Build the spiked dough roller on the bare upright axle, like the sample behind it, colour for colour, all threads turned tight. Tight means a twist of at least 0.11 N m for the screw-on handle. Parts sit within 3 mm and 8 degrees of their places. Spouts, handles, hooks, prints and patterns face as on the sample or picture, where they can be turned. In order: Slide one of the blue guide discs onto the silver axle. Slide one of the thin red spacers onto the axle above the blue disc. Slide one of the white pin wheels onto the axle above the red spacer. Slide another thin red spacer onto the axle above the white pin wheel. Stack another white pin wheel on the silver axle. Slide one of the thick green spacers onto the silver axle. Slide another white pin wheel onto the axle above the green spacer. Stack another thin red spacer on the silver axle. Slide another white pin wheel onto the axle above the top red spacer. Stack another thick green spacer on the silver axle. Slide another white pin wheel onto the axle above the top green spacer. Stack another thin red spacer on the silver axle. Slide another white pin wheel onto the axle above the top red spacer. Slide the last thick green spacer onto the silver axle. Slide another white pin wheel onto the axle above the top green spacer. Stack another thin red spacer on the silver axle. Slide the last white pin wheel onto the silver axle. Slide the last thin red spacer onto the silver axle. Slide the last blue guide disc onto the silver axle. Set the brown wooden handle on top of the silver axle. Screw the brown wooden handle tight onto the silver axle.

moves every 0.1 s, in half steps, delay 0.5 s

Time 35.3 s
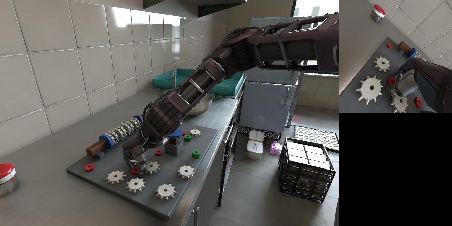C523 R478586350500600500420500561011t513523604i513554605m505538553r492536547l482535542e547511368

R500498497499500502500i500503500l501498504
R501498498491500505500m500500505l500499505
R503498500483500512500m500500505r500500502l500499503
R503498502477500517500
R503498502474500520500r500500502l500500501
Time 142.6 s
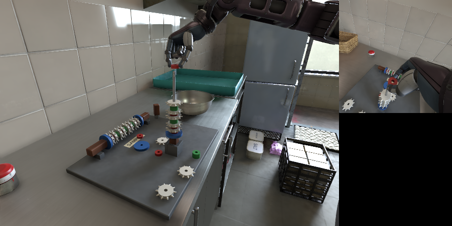C523 R506520375479589460411500546010t513523604i513555605m506538554r492536548l482534544e600496370

R500506497
hold
hold
R500500497
R500502497
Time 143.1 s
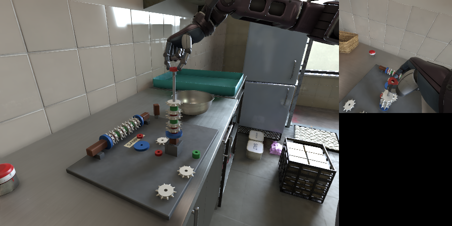C523 R505522374479589460411500546010t513523604i513555605m506538554r492536548l482534544e600497370

R500516497
R500536497
R500556497
R500568497
R498566499e504514498
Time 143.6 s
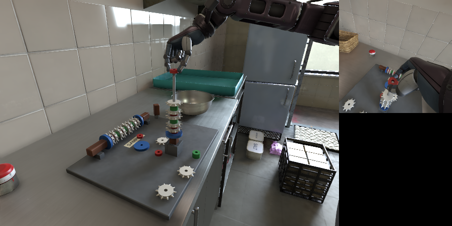C523 R505523374479589460411500546010t513523604i513555605m506538554r492536548l482534544e600497370

R500558497e504508498
R500540497
R500526497
R500512497
R500504497
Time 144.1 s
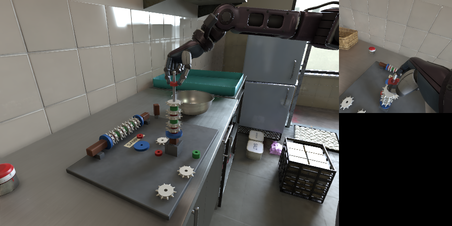C523 R505533374479589460411500546010t513523604i513555605m506538554r492536548l482534544e601500370

hold
hold
R500496497t500506499i501494499
R500494497t500502500i500498500
R498490499t500499500i500501500
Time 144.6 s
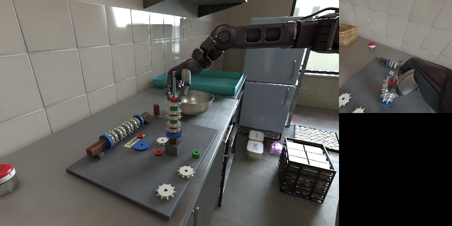C523 R505543374479589460411500546010t513523604i513555605m506538554r492536548l482534544e601502370

R502486501t500497500i500503500
R517484513t500495500i500505500
R536488525t500488500i500513500m500500502r500498502l500499503
R555500527502504501500t500490500i500510500m500500505r500498503
R567514519500506500500r500498503
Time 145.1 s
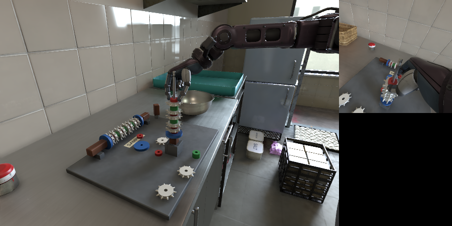C523 R505543374479589460411500546011t513523604i512555606m506538554r492536548l482534544e601502370

R565534497500506500500m499500505r500500505
R555550474500506500500m499499504r500501503l501500501
R541564451r500501503l501500501
R527570435500504500500r500500502l501500501
R510574425500500500500l500500501
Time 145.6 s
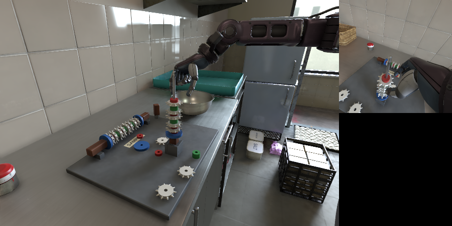C523 R512540378478589460412500547026t513513605i512567606m506538556r492534550l481533546e607502368

R493574421l500500501
R474572422500494500500l500500501
R463568431500492500500l500500501
R461564442l500500501
R463558456500496500500
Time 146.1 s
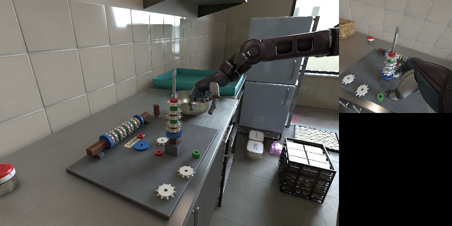C523 R525554371476589462414499551029t513510605i512568606m505537562r492534555l482533548e619504361

R474546472500496500500
R484532485
R492516494
hold
R500500497
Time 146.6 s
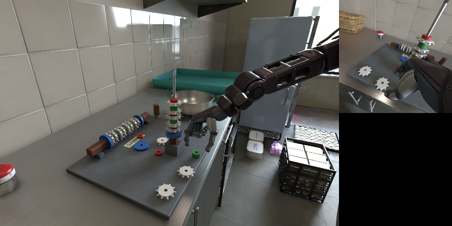C523 R519572353478589460412500548029t513510605i512568606m505537562r492534556l482533549e612510365

hold
hold
R493510499e489500504
R487520497
R485526496
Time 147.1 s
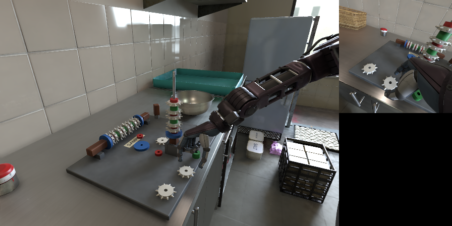C523 R515580349479589460411500546029t513510605i512568606m505537562r492534556l482533550e606515367

R488526496
R491520498
R496514499
R498508499
hold
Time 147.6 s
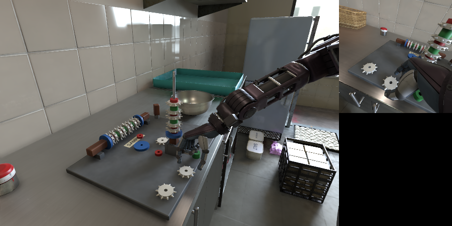C523 R514582349479589460411499546029t513510605i512568606m505537562r492534556l482533550e604515367

hold
hold
hold
Ri500500499
hold
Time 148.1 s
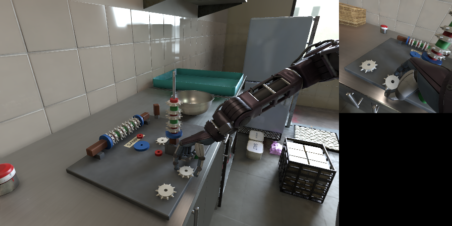C523 R513586349479589460411499546029t513510605i512568606m505537562r492534556l482533550e602518368

R500502500
hold
R500500497i500500501
hold
Rt500505500i500495501
Ri500495500
Rt500505500
Rt500504500i500495500
Rt500504500i500494500
Rt500504500
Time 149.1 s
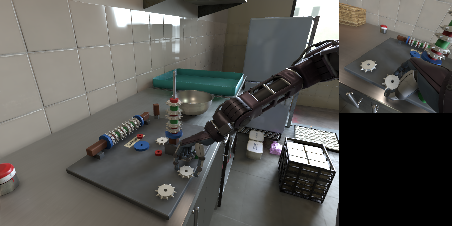C523 R513586349479589460411499546029t513510605i513568605m505537562r492534556l482533550e602518368

Ri500493499
Rt500503499i500493499
Rt500509498i501488498m500500498r500500498l500500499
Rt501515496i502483496m500500497l501500498
R501494498r500500497
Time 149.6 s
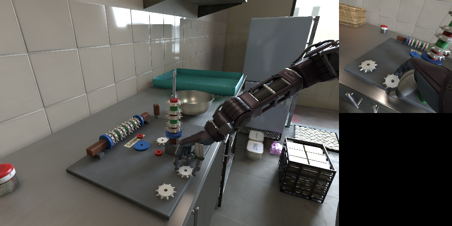C523 R513586349478589460411499546022t513517605i513566606m505537562r492534556l482533550e602518368

R501478498m500500497l501500498
R500454500t501512497i501487497r500500498l500500498
R503430502500498500500t500507499i500491499m501500497r500500498
R505412504t500506499i500493499r500500498l500500498
R506398505500496500500m500500497r500500498
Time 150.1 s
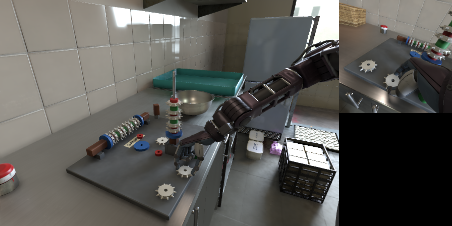C523 R513586349478589460411499546017t513519604i513563606m505537560r492534554l482533549e602518368

R507394508t501507499r500501498l500501498
R505392509500496500500t501508499i501491499m500501498
R505394509t501510498i501490498r500501498
R503396510498496499500t501512498i502488498m500501499l500501499
R502394514t501513497i502487497
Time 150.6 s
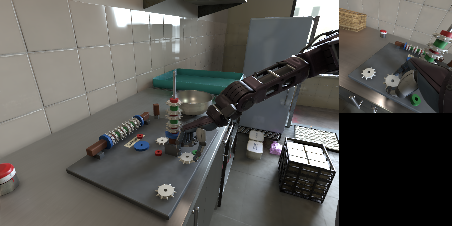C523 R514573350479589460411500546018t513519604i512562605m506537556r492534551l482533546e606512367

R498396519500498500500t501515497i502486497m500500499r499501499l500501499
R492400527t501515496i501485496e490472503
R484406533t501513497i501488497r500501499e478470508
R475426542500502500500t501508498i501492498r500501499
R468450548500504500500t500507499i501494499
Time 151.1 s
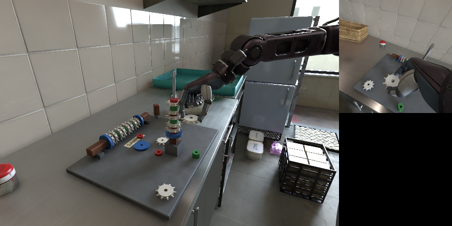C523 R516546353480589459410500543018t513518604i512562605m505538554r492535549l482534544e612503365

R464474550500506500500m500500501r500500501l500499501
R465492549500506500500t500507499
R472506539i501492499
R480512530m500500501
R489512517i501493499
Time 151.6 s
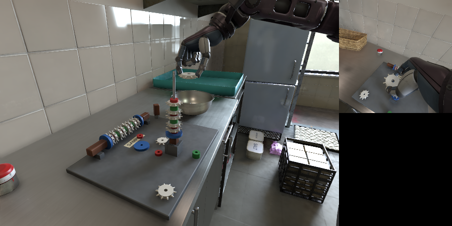C523 R513521361480589459410500543018t513519604i512562605m505538553r492536547l482535543e609497367

R495508506
hold
hold
hold
hold
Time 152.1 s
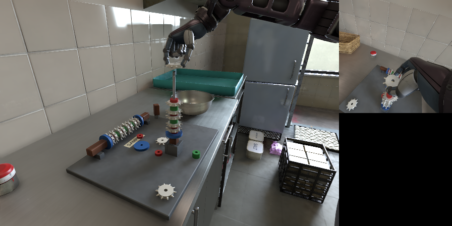C523 R506519373479589459411500546019t513518605i513562605m505538554r492536548l481534544e600495370

hold
R500496497
hold
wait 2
R501502496
R502506497
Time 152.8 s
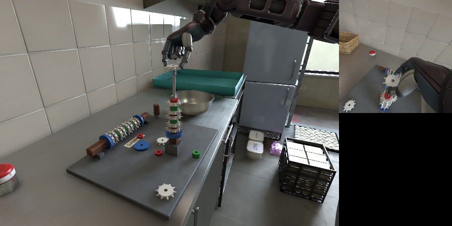C523 R505520374479589460411500546019t513518605i513562605m505538555r492536548l481534544e600496370

R502508497
R500508497
R500508497
R500508497
R500506497
hold
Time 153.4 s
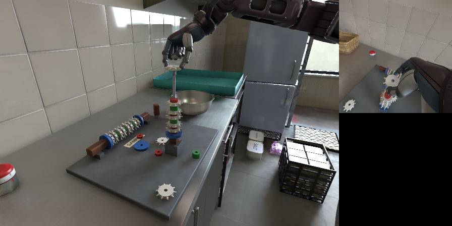C523 R505521374479589460411500546019t513518605i513562605m505538555r492536548l481534544e600496370

hold
hold
R500514497
R500532497
R500552497
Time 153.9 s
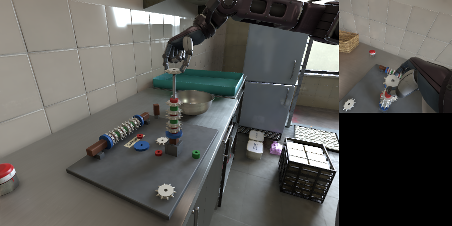C523 R505523374479589460411500546019t513518605i513562605m505538555r492536548l481534544e601497370

R500562497
R500560497
R500550497
R500536497
R498522499
R500510497
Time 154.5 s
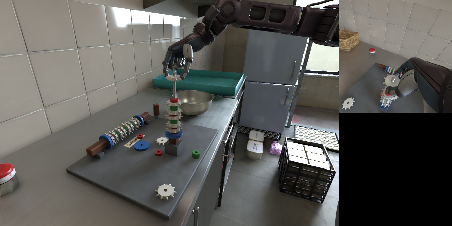C523 R506529374479589460411500546019t513518605i513562605m505538555r492536548l481534544e601498370

hold
R500500497
hold
Rt501506499i500495499
R500496497t500502500i500498500
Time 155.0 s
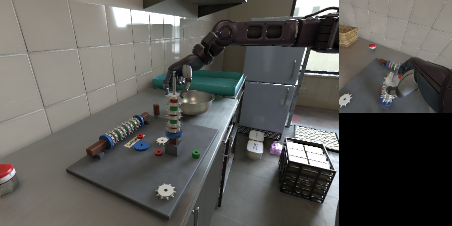C523 R506541374479589460411500546019t513518605i513562605m505538555r492536548l481534544e602502370

Rt500499500i500501500
R498492496t500497500i500503500e500492497
R498488496t500495500i500505500e500490500
R500484497t500492500i500507500m500499503r500498502l500499503
R502482501i500504500m500500505r500499504
R513486515500506500500t500496500m500500505
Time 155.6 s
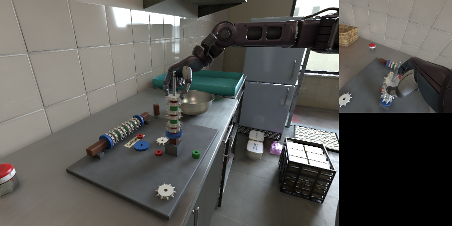C523 R506541374479589460411500546019t513518605i513563605m505538555r492536548l481534544e602502370

R525494530500512500500m500500505r500500502
R539512535500520500500r500500502l501500501
R545530527500526500500l501500501
R548552510501528498500r500500502
R545568487501528498500r500500502l500500501
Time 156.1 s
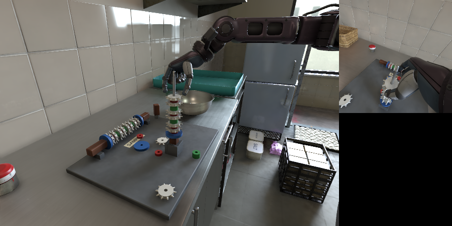C523 R506537374479589460411500546030t513510605i513570605m505537558r492534551l481533546e602500370

R540580468500526500500l500500501
R537588455500526500500l500500501
R529590449500522500500r500499501l500500501
R523590447500518500500l500500501
R514582455500512500500
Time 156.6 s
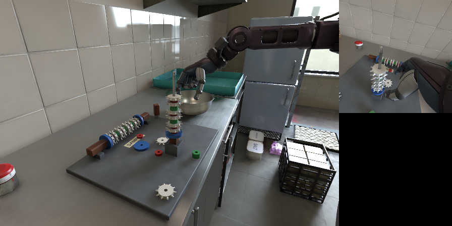C523 R516545381471589465422500563031t513509605i513569605m505537562r492534554l482533548e611502366

R506572466500508500500
R500556480
R497538490500502500500
R498520496500502500500
hold
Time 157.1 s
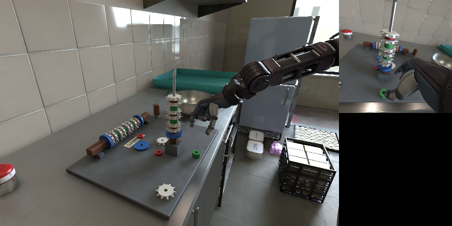C523 R525568369465589471436500577031t513509605i513569605m505537562r492534556l482533549e618506361

hold
hold
hold
R497500500
hold
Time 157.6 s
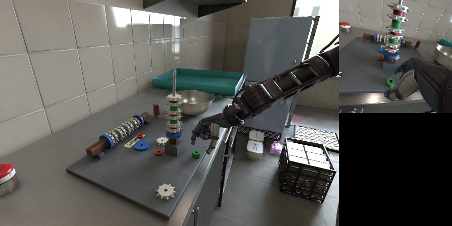C523 R525579366464589472439500579031t513509605i513569605m505537562r492533556l482533549e615510363

R497500500
hold
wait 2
R494508501t500505500i500495500
R488520503
R485526503i500495500
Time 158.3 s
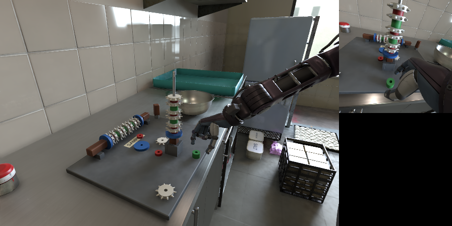C523 R525579366464589472439500579031t513509605i513569605m505537562r492533556l482533549e615510363

R489526501t500504500i500495500e480508510
R494520501t500504500
R497514500t500504499i500495499
R500508497t500502500i500499500
Rt500505499i501494499r500500499
Rt500499500i500501500r500501500
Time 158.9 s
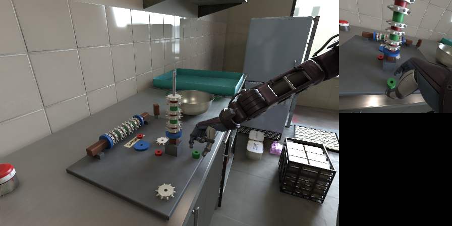C523 R523583367464589472439500579024t513514605i513564605m505537562r492533556l482533549e613512364

Rt500499500
Rt499503500i499497500
Rt500504500i500497500
hold
Rt500504500i500496500
hold
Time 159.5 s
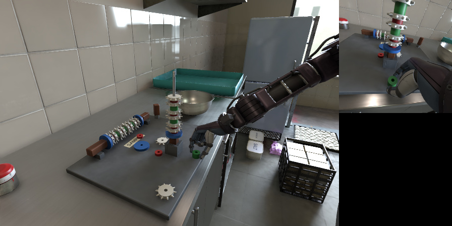C523 R522586367464589472439500579016t513519604i513559605m505537562r492534555l482533549e610513365

Rt500501500i500499500
Rt501505499i501495499r500500499
R498500499t501512497i502489497m500500497r500500497l501500498
R498496499t502517494i503484494
R498482499t501516495
R498464499t501517495i502483495m500500497r500500498l500500498
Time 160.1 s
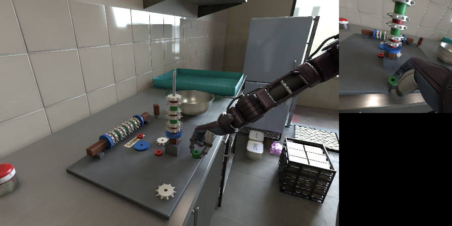C523 R522586367464589472439500579011t513522604i513556605m505537562r492534556l482533549e610513365

R498438503500498500500r500500498
R498414506500496500500t502517495i501484495m500500497r500500498l500500498
R497398510501494498500i502483494m500500497r500500498l500500498
R497392513501492498500
R498388516500486500500t503517495m500500498r500500498l500501498
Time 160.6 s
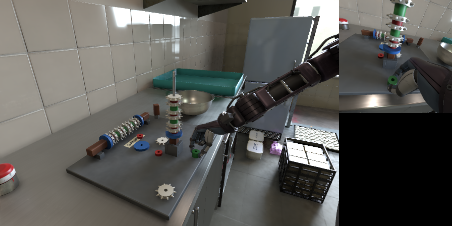C523 R522584367464589472439500579009t513524604i514555605m506537559r492534553l482533548e611513365

R497390518500484500500
R493390525500480500500m500501498r500501498
R488394529498478499500
R474396528497472500500
R457402520500468500500
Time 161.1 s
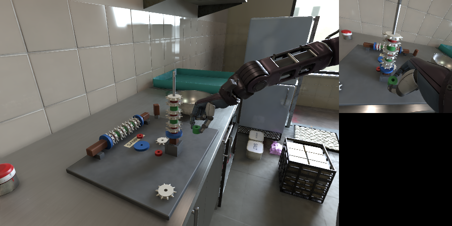C523 R522562370466589471436500577009t512524604i513555605m506537555r492534550l482533545e617506362

R446414511500470500500r499501499l500501499e436468531
R444430504500474500500
R453454499500482500500
R465478496500488500500
R481492495
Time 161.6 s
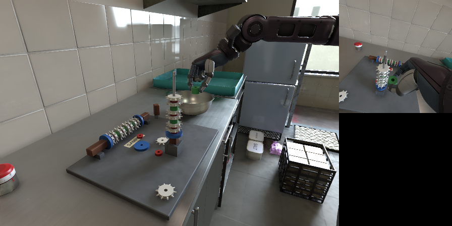C523 R520534377471589465423500564009t513524604i513554605m506538553r492535548l482534544e616501363

R494498498
hold
hold
hold
hold
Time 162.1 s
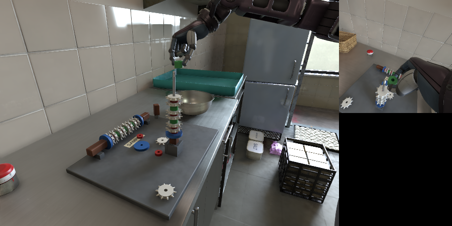C523 R508519378479589460412500547009t513524604i513554605m506538553r491536547l482535543e601495369

R498500496
R499500494
hold
hold
hold
R498498496t501517495
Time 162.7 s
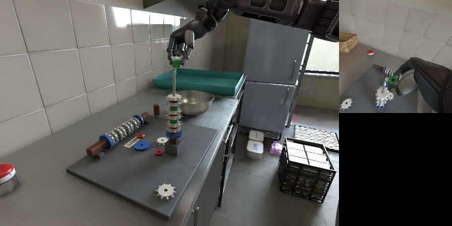C523 R507519378479589460411500546009t513524604i513554605m506538553r491536547l482535543e601495370

R496498492
R494500488
R495500486
R495500486
R494500488
R494502488
R494502488
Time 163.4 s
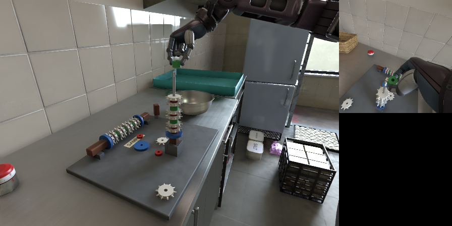C523 R507519378479589460411500546009t513524604i513554605m506538553r491536547l482535543e600495370

R496504489
R498508493
R498510496
R500510497
R500508497
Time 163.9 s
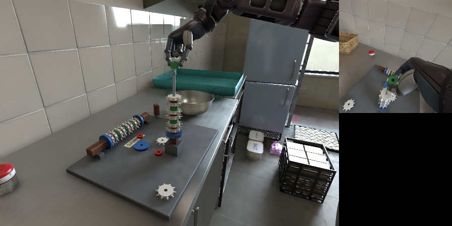C523 R506519375479589460411500546009t513524604i513554605m506538553r491536547l482535543e600495370

hold
hold
hold
R500514497
R500530497
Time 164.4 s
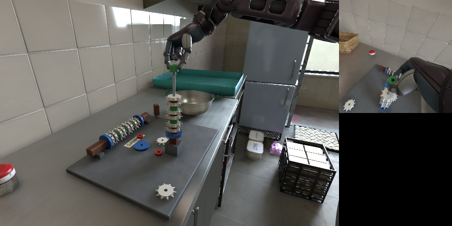C523 R505521374479589460411500546009t513524604i513554605m506538553r491536547l482535543e600495370

R500546497
R500554497
R500554497
R498544499
R500532497
R500520497
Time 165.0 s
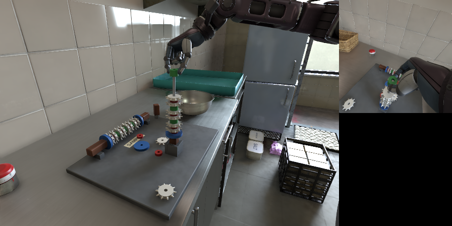C523 R505525374479589460411500546009t513524604i513554605m506538553r491536547l482535543e600497370

R500510497
hold
hold
R500496497t501513496i502487496
R500494497t500504499i500496499
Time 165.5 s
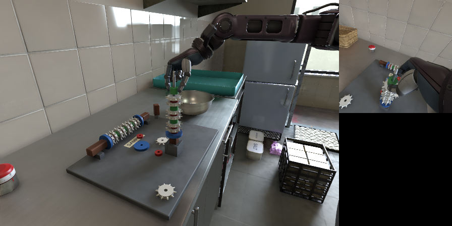C523 R505537374479589460411500546009t513524604i513554605m506538553r491536547l482535543e601500370

R498490499t500499500i500501500
R500486503500498500500t500497500i500503500
R508488519502494501500t500495500i500505500
R515498539503490500500t500487500i500513500m500499504r500500501l500499503
R515520552507480498500t500489500i500511500m500498506r500498505l500499502e488502503
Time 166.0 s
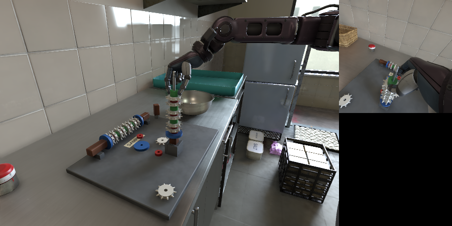C523 R505538374479589460411500546009t513524604i513554605m506538553r491536547l482535543e601501370

R507542553511472496500t500493500i500507500m500499507r500499504l501498505
R493564545514466495500m500500505l500499502
R483582535514464495500m500500504r500500502l501498503
R474590520515464497500l501499502
R468590508514464498500r500500502l501499502
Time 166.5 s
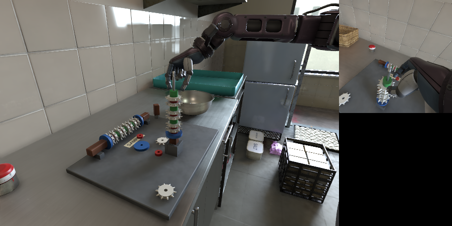C523 R507536378481590460410500543019t512518605i512561605m506538553r491536547l482535543e601501370

R467588500514464498500r500500502
R468582496513464500500l500500501e436536501
R472574494512468501500r500500502e444534497
R478564493509472502500e452534493
R485550493507482501500l500501501e464528495
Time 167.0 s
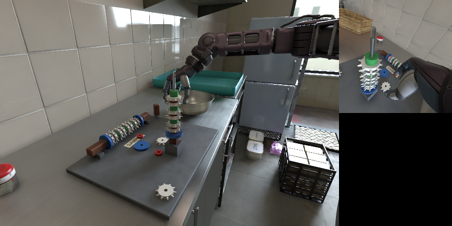C523 R506553389495594465401500515029t512511605i512568605m506536562r491534552l482532548e590506373

R489536494504490501500e476518494
R495518496
hold
hold
hold
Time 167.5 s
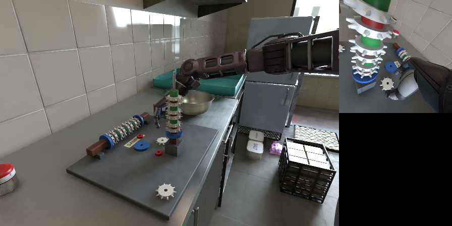C523 R498574389504597474401500485029t512511605i512568605m506536562r491534555l482532549e574516373

R500498497
R500500497
R496508495
R492518491
R489524491
R491524493
R495520496
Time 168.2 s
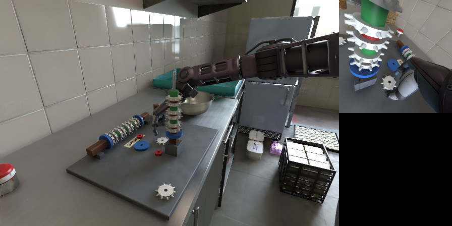C523 R497579389505597476402500481029t512511605i512568605m506536562r491534556l482533550e570519372

R498514496
hold
hold
hold
hold
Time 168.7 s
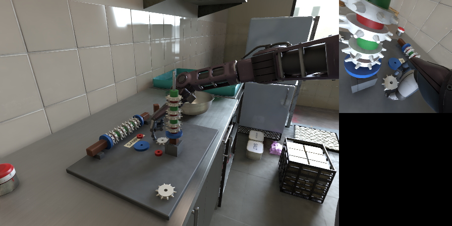C523 R495584388505597476402500481029t512511605i512568605m506536562r491534556l482533550e568521371

hold
R501498498
hold
hold
hold
Rt500505500i500495500
